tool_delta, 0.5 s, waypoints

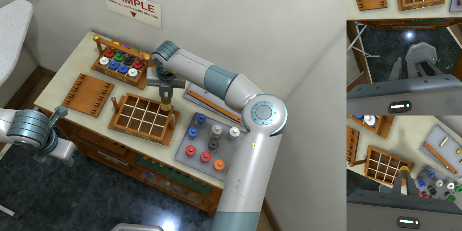R 4 924 509, 0 100 -1, 100 0 -7, 14. L -302 839 238, 0 100 0, 96 0 -29, 17. Base. Camera 1087, 3 90 43, 100 -3 0

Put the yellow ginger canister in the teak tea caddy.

R535354521500501500486 L500499500500500500500 B500500500
